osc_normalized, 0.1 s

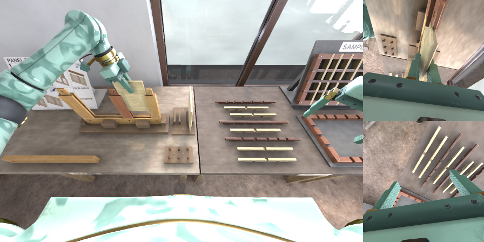R 307 -420 328, 0 0 -100, 71 71 0, 110. L 521 209 274, 0 -26 -97, 100 0 0, 15. Base. Head 0 55. Camera 122 0 611, 57 0 -82, 0 -100 0

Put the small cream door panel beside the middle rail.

[0.000, 0.000, 0.000, 0.000, 0.000, 0.000, -1.00, 0.002, 0.006, -0.086, 0.000, 0.000, 0.000, 1.00, 0.000, 0.000, 0.000, 0.000, 0.000]
